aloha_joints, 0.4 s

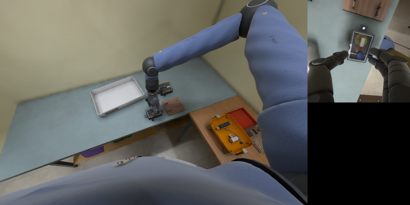R joints 94 15 -117 117 -65 -4 -24, 543 28 902, -7 -1 -100, -83 -55 6, 59, tips 0 -41 177, 15 40 178, -15 40 178. Torso joints 819. Base. Head 3 57. Camera 128 0 1621, 55 3 -84, 5 -100 0
[1.639, 0.260, -2.044, 2.047, -1.133, -0.078, -0.417, 0.39, 0.000, -0.041, 0.177, 0.015, 0.040, 0.178, -0.015, 0.040, 0.178, 0.819, 0.000, 0.000, 0.000, 0.045, 0.988]

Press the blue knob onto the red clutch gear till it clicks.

[1.685, 0.271, -2.011, 2.086, -1.158, -0.034, -0.387, 0.39, 0.000, -0.042, 0.177, 0.015, 0.041, 0.178, -0.015, 0.040, 0.178, 0.821, 0.000, 0.000, 0.000, 0.048, 0.986]
